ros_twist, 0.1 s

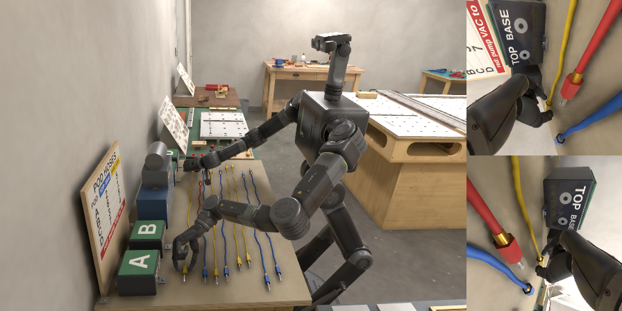R 538 -317 14, -3 -77 -63, 100 -3 0, 13, tips 15 27 124, 15 67 126, 6 43 75, -10 40 66, -21 39 60. L 541 346 16, 0 78 -63, -100 0 0, 13, tips 15 -27 124, 15 -67 125, 6 -43 74, -10 -40 66, -21 -39 59. Base. Camera 483 1093 784, -10 -90 -43, -99 9 5

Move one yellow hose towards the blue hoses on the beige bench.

right_twist: {linear: {x: 0.002, y: 0.003, z: -0.013}, angular: {x: 0.00, y: 0.00, z: 0.00}}
right_gripper: {position: 0.013}
right_thumb: {thumb_x: 0.000, thumb_y: 0.000, thumb_z: 0.000}
right_index: {index_x: 0.000, index_y: 0.000, index_z: 0.000}
right_middle: {middle_x: 0.000, middle_y: 0.000, middle_z: 0.000}
right_ring: {ring_x: 0.000, ring_y: 0.000, ring_z: 0.000}
right_little: {little_x: 0.000, little_y: 0.000, little_z: 0.000}
left_twist: {linear: {x: -0.004, y: 0.002, z: -0.002}, angular: {x: 0.00, y: 0.00, z: 0.00}}
left_gripper: {position: 0.014}
left_thumb: {thumb_x: 0.000, thumb_y: 0.000, thumb_z: 0.000}
left_index: {index_x: 0.000, index_y: 0.000, index_z: 0.000}
left_middle: {middle_x: 0.000, middle_y: 0.000, middle_z: 0.000}
left_ring: {ring_x: 0.000, ring_y: 0.000, ring_z: 0.000}
left_little: {little_x: 0.000, little_y: 0.000, little_z: 0.000}
cmd_vel: {linear: {x: 0.000, y: 0.000}, angular: {z: 0.00}}
